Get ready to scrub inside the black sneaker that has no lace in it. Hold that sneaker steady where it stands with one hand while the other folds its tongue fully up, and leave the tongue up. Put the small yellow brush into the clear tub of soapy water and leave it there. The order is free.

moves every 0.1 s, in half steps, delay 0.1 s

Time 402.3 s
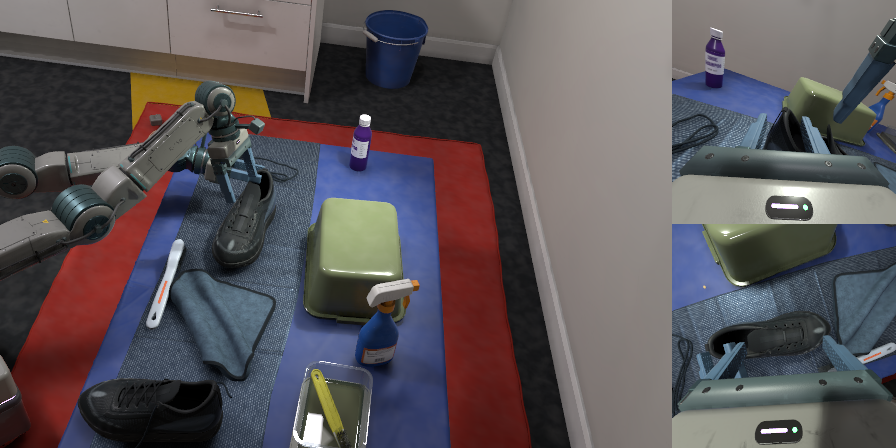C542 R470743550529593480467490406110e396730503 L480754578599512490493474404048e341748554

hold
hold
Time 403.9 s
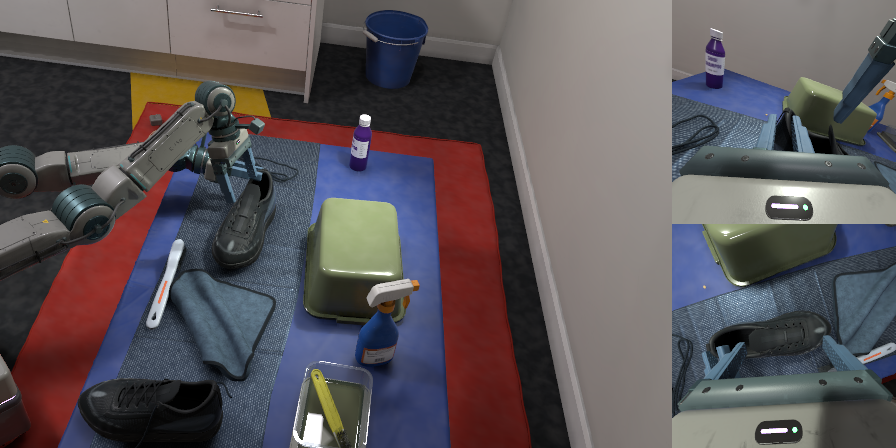C542 R470743550529593480467490406110e396730503 L480754578599512490493475403021e341748554

hold
hold
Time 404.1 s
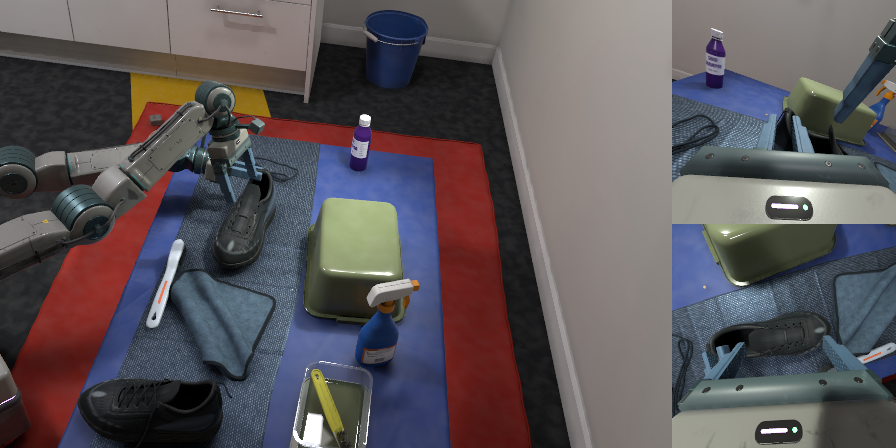C542 R470743549529593480467490406110e396730503 L480754578599512490494474404021e341748554

hold
R503518511
R505532520
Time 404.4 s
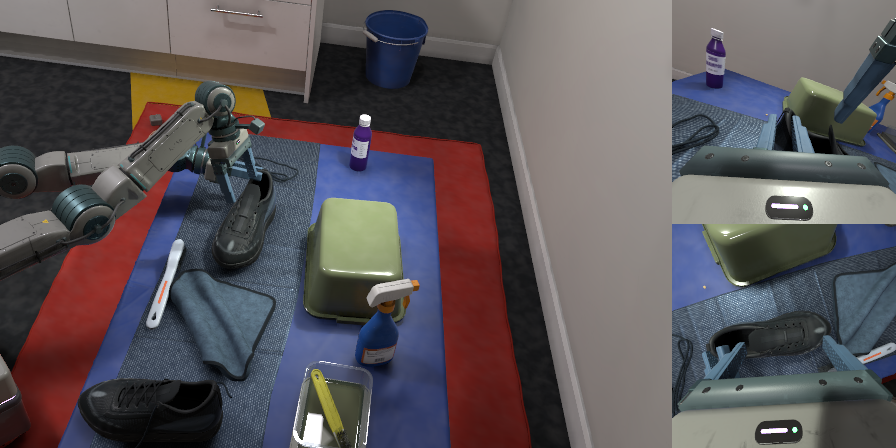C542 R470743549529593480467490406110e396730503 L480754578599512490494474404021e341748554

R507544521 L504504499
R510548510
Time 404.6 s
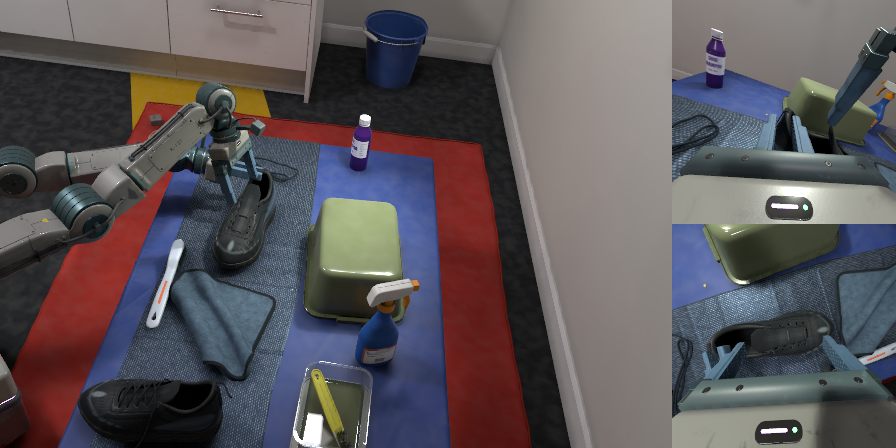C542 R471746551529593480467490406110e396730504 L480754578599512490494474404021e341748554

R513548502
R514548494
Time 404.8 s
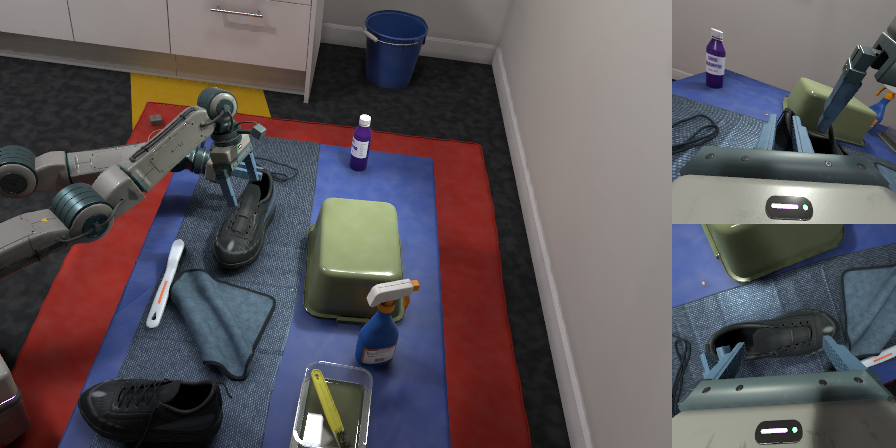C542 R471749552529593480467490406110e396730504 L480754578599512490494474404021e341748554

R514546489
R511542486
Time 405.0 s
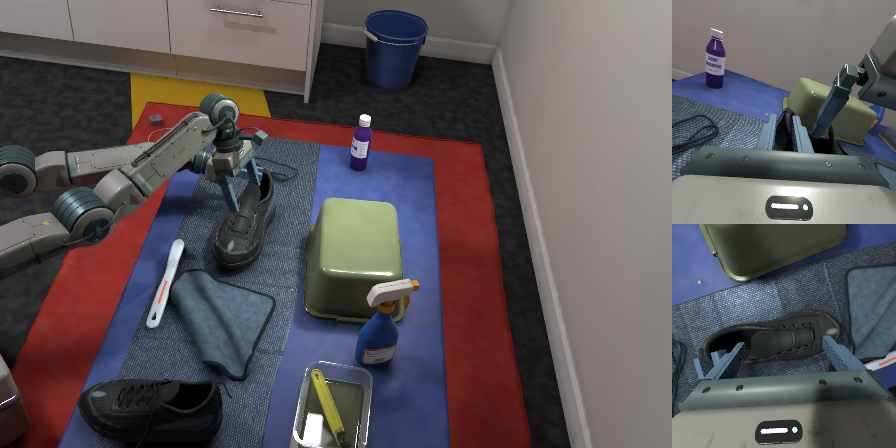C542 R472753552529593480467490406110e396732504 L480754578599512490494474404021e341748554

R507528482
R502508479499500496500
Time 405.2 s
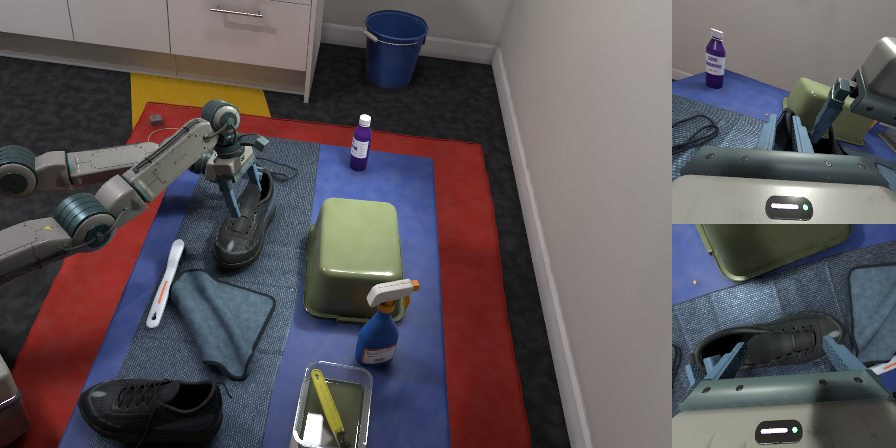C542 R473756551529593480468490406110e396735503 L480754578599512490493474404021e341748554

R497482475499500487500
R495464469499498479500
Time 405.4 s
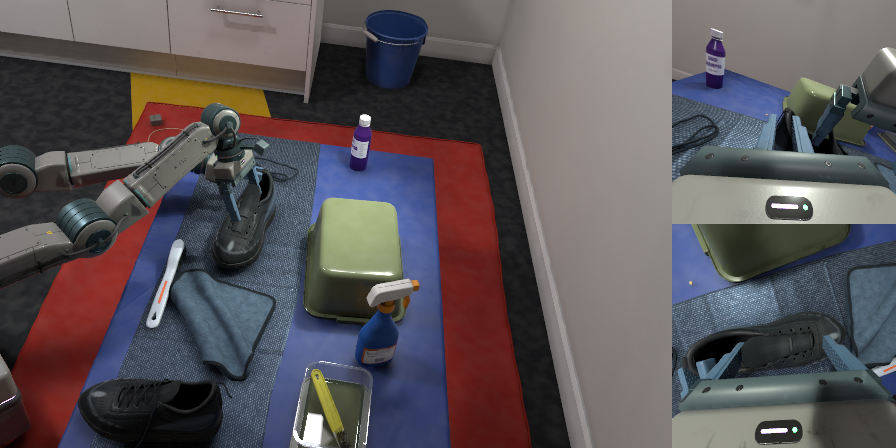C542 R473756549530593480467490406110e396739502 L480754578599512490494474404021e341748554

R492456463499498473500
R489454457499498470500
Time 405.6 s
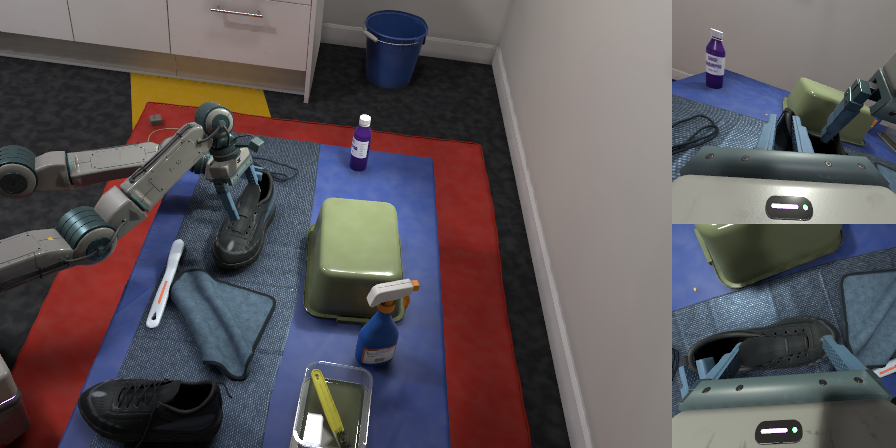C542 R473753546536591480467492406110e396744502 L480754578599512490494474404021e341748554

R488458453500500469500
R486460449499500467500
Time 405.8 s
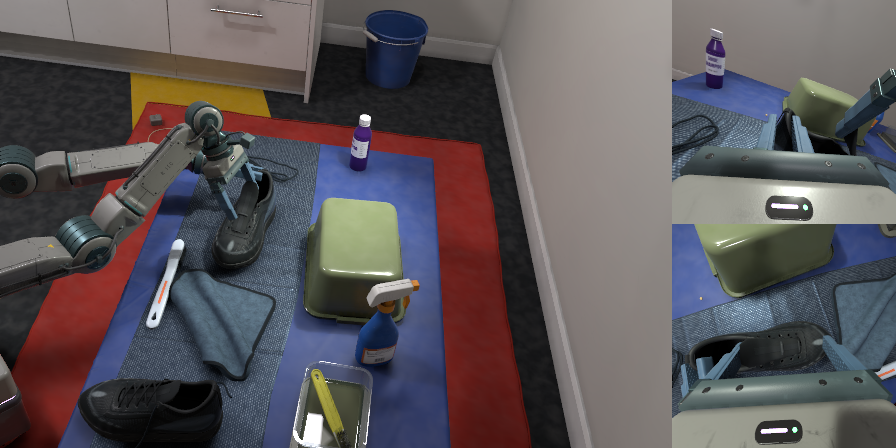C542 R472749543544588480467495406110e394750502 L480754578599511490494474404021e341748554

R485466445499500467500
R484470443497500469500
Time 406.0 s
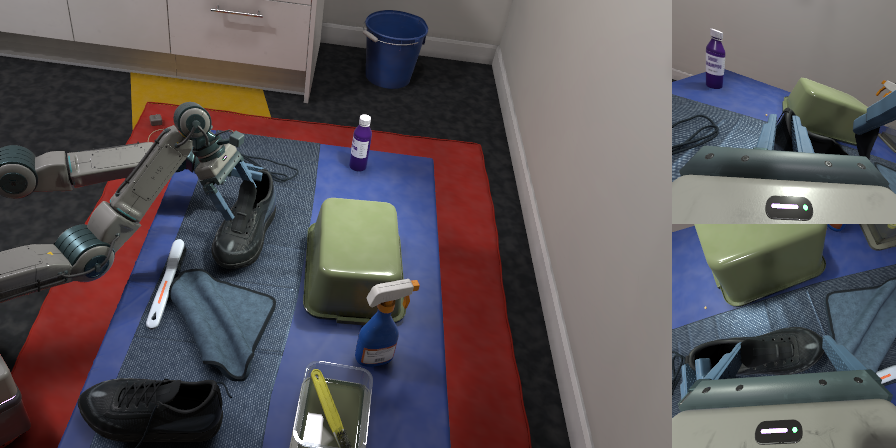C542 R470745539552583480467498405110e393756502 L480754578599511490494474404021e341748554

R484478440497502469500
R485484442497502469500
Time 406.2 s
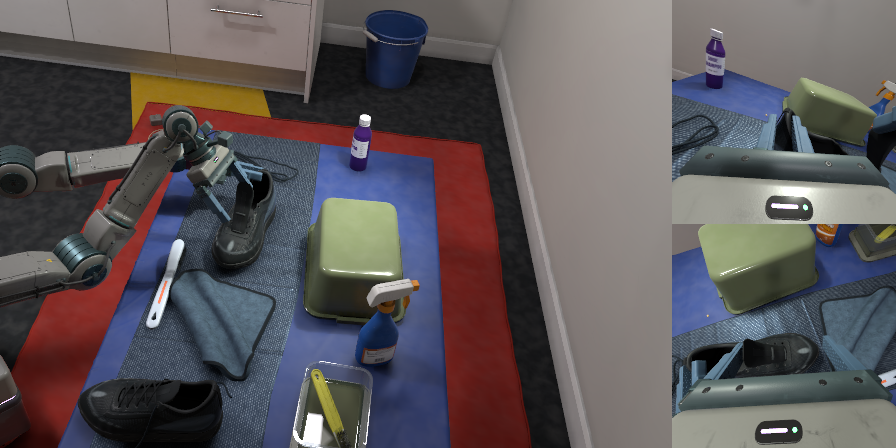C542 R469743534559578480468501405110e391762501 L480754578599511490494474404021e341748554

R486490440497502469500
R488496442499502470500
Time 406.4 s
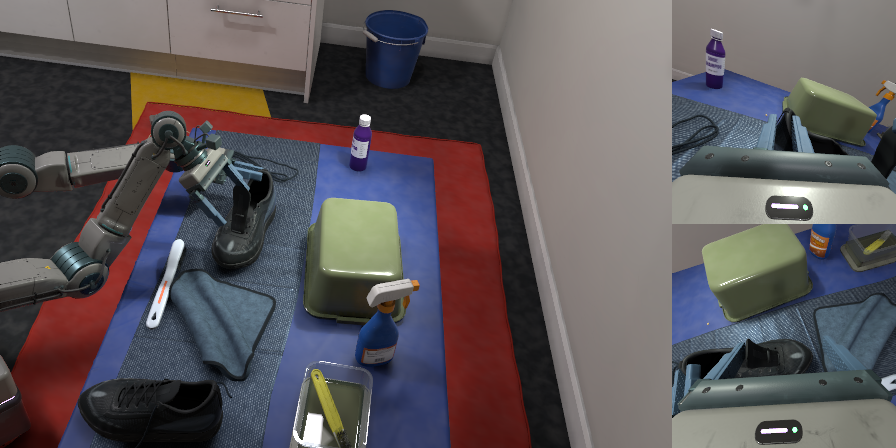C542 R468741530566572480467504406110e389768500 L480754578599511490494474404021e341748554

R489500443499502470500
R489506449499502473500
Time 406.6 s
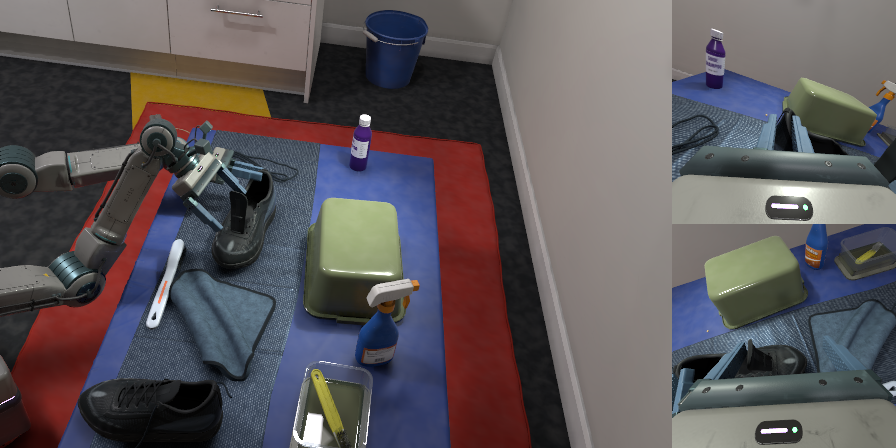C542 R466740525572567480467506406110e387774499 L480754578599511490494474404021e341748554

R492508458499502479500
R495508469499502484500
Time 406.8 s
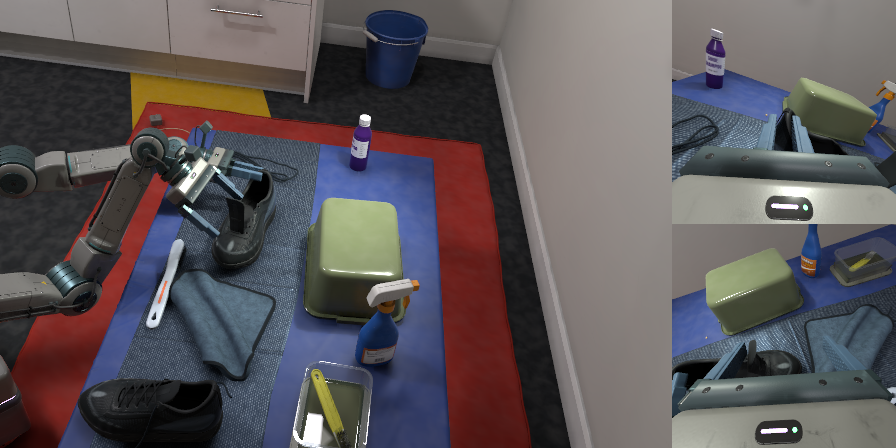C542 R465741521577561479468509406110e384779497 L480754578599511490494474404021e341748554

R499506479499502490500
hold
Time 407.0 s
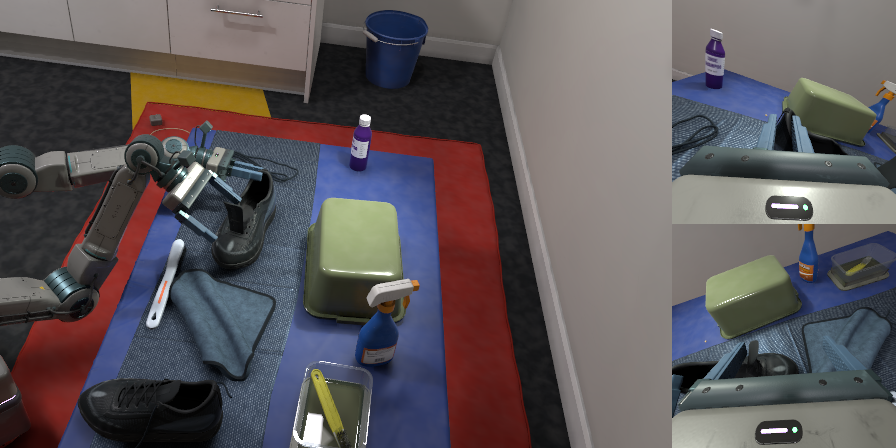C542 R465741519579557479468510406110e383783496 L480754578599511490493475404021e341748554

hold
L503510506500500503500
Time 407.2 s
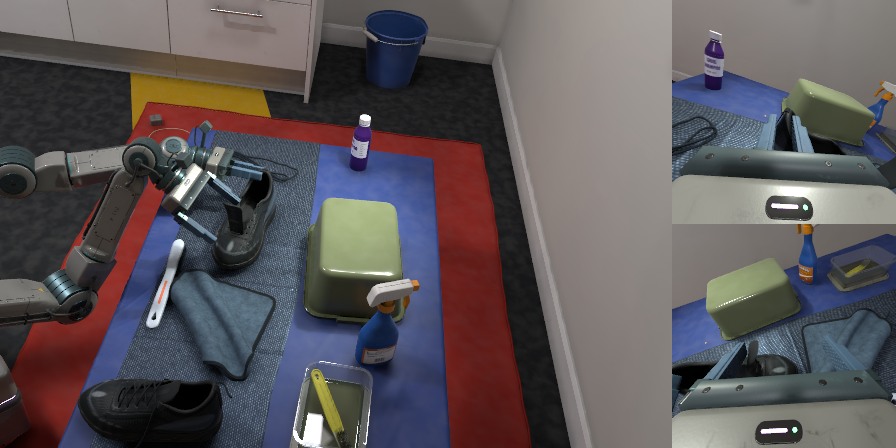C542 R465741518580556479468511406110e382784495 L480753577599511490493475404021e341748554

R503504494
hold
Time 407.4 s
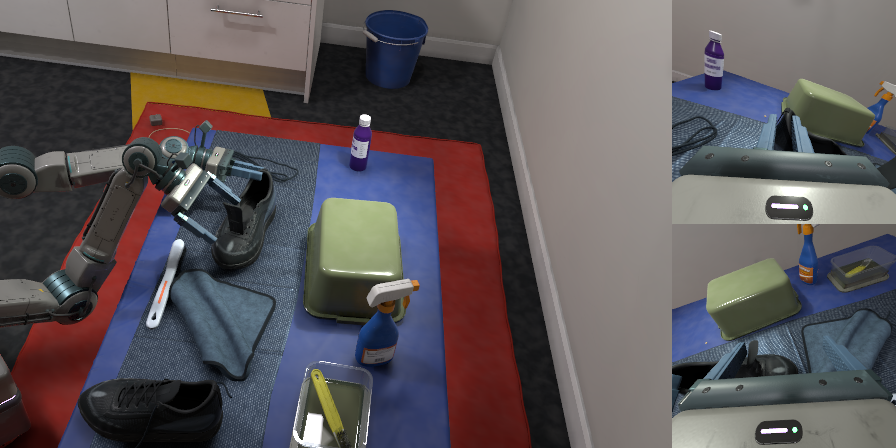C542 R465741518580556480468511406110e382785495 L480753577599511490493475404021e341748554

hold
hold
R493494515
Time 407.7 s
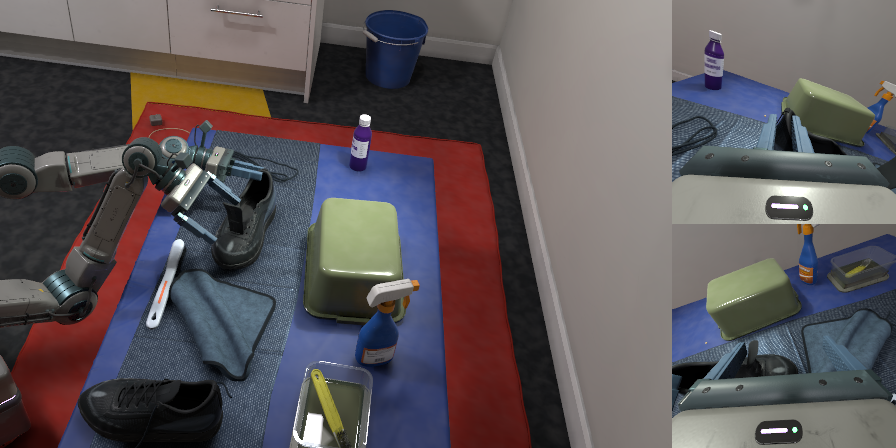C542 R465741518580556480468511406110e382785495 L480753577599511490493475403021e341748554

R480480537 L503512506500500503530
R454460559
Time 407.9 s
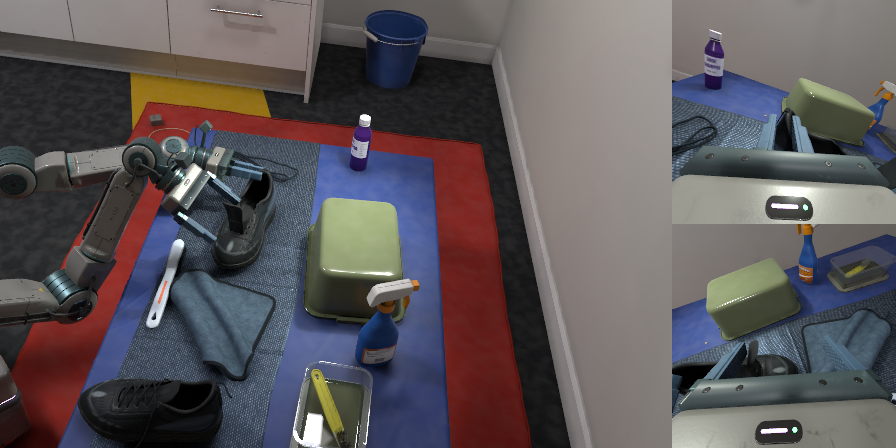C542 R464741519580556479468511406110e382784495 L480754578599512490493475404020e341748554

R436444569
R433446563 L504504501
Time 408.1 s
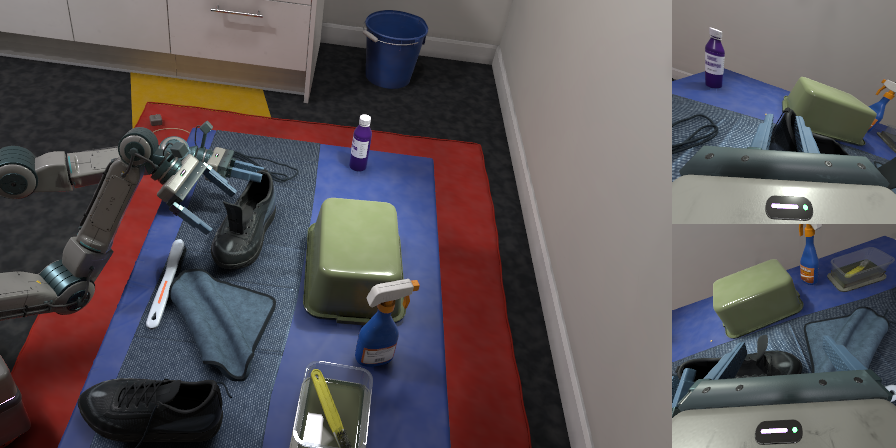C542 R460737524580556478467510406110e379782500 L480755578599512490493475404041e341748554

R443454548 L504502501
R466472528
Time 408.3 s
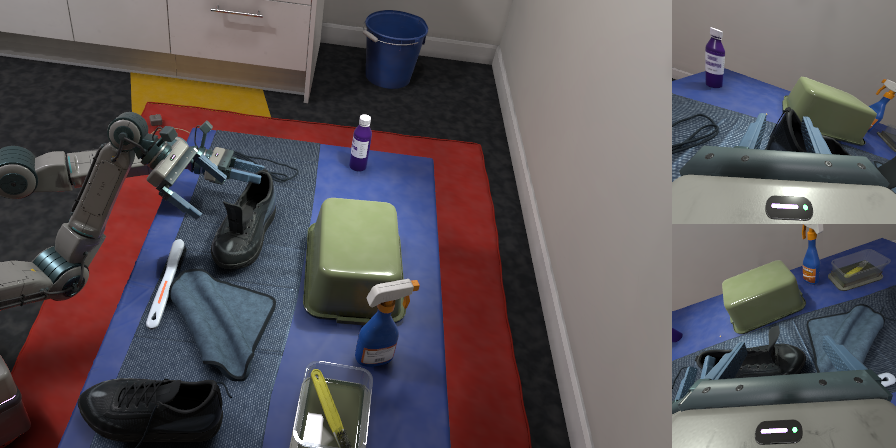C542 R455732529580556478467510406110e375778506 L480754578599512490493475404051e341748554

L503502500
L487496501
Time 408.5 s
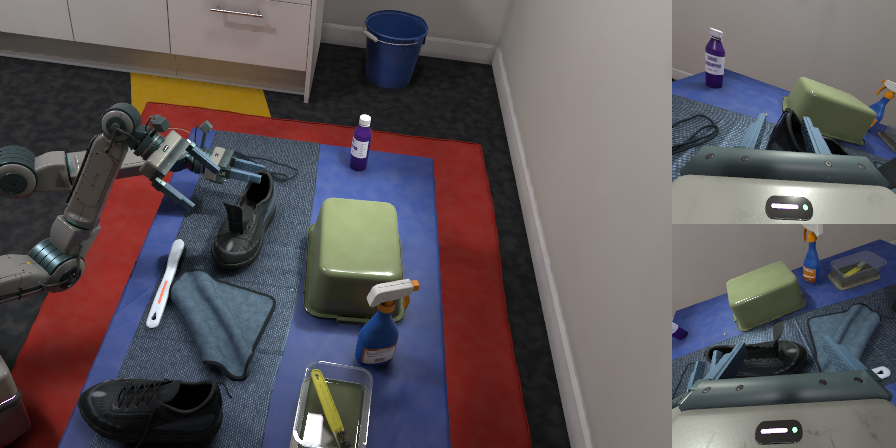C542 R452730531580556478467510406110e372775509 L480754578599512490493475403051e341748554

R501504501 L467488504
L435480511500502500500
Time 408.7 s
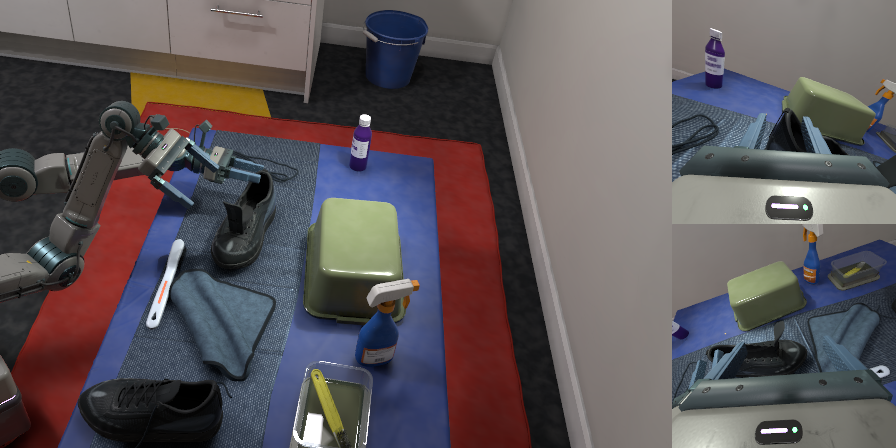C542 R451729532580556478467510406110e372775510 L479754578599512490493475403051e341750554

L411476518500504500500
L395474522500508500500
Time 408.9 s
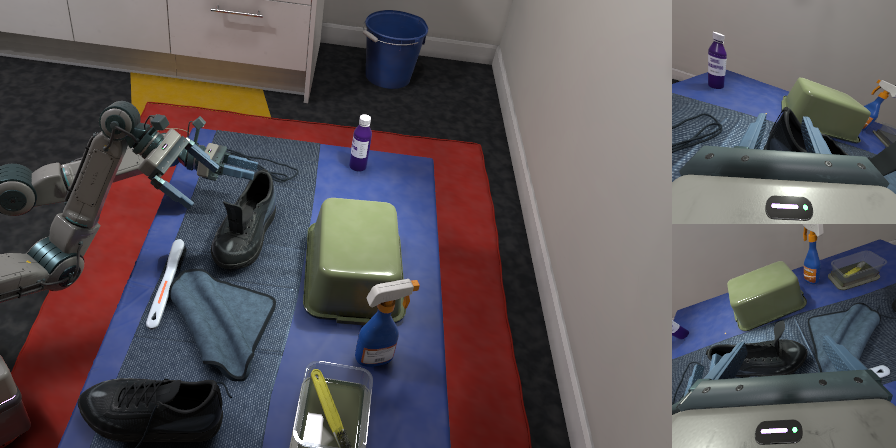C542 R451729532580556478467510406110e372775510 L474752578599512489493475404051e338760552

L394476520500510500500
L411480515500510500500
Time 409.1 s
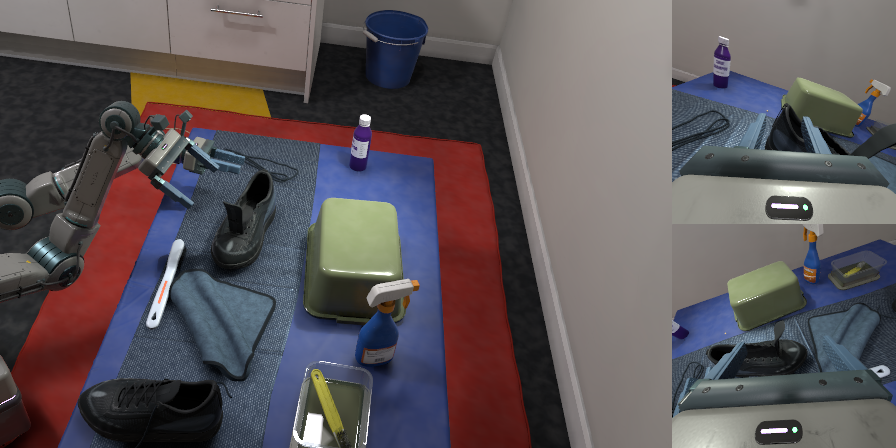C542 R451729532580556478467510406110e372775510 L465749580598512488491475404051e335770551

L432486511500508500500
L460492505
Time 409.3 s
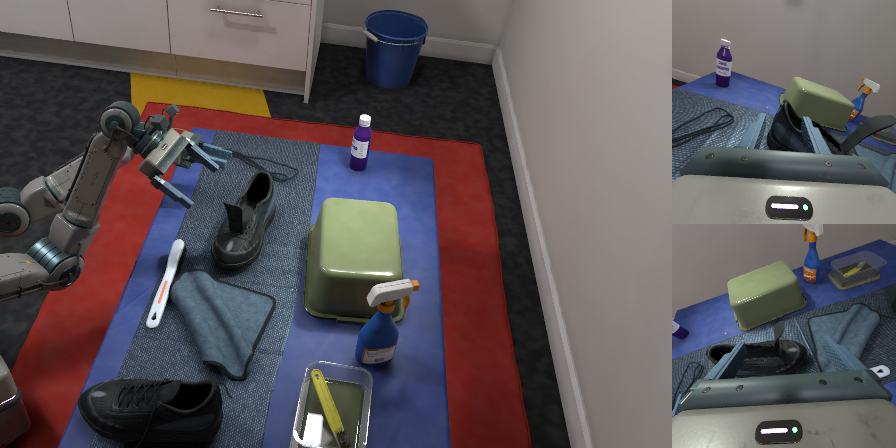C542 R451729532580556478467510406110e372775510 L457748582598512485489475404051e332776551

L480496503
hold
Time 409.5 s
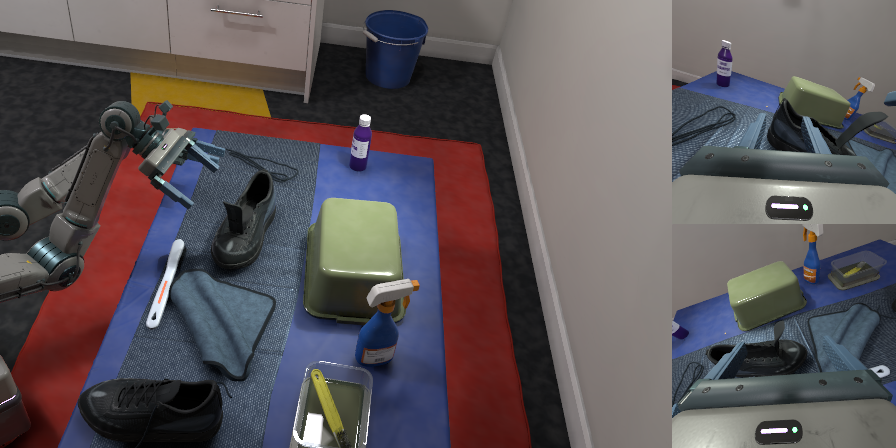C542 R451729532580556478467510406110e372775510 L454747582598512484487475404051e330779551

hold
hold
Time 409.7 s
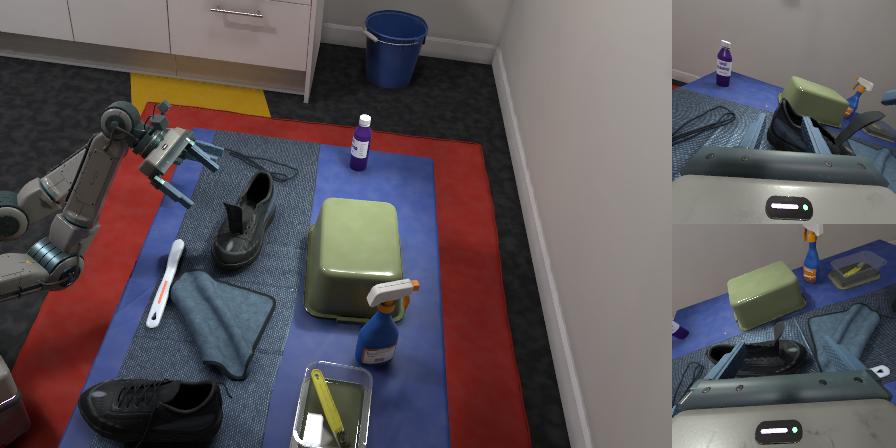C542 R451729532580556478467510406110e372775510 L453746582598512484487475404051e330780551

hold
hold
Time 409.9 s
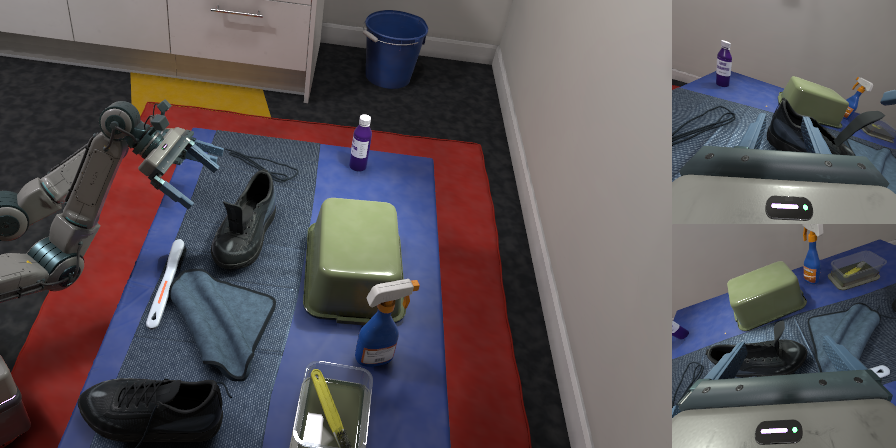C542 R451729532580556478467510406110e372775510 L453746582598512483487475404051e330780551

hold
hold
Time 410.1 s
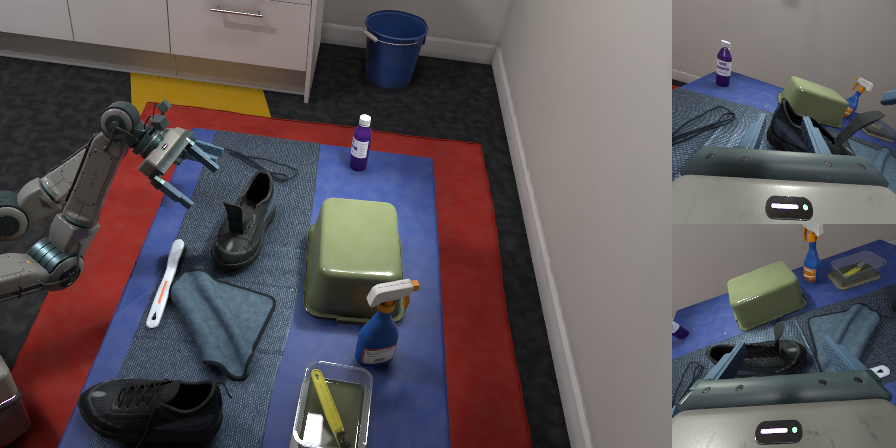C542 R451729532580556478467510406110e372775510 L453746582598512483487475404051e330780551

hold
hold
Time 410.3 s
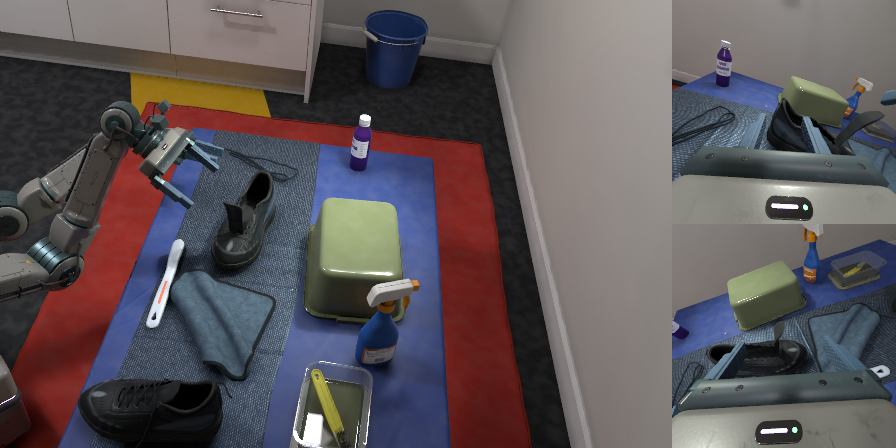C542 R451729532580556478467510406110e372775510 L453746582598512483487475404051e330780551

done
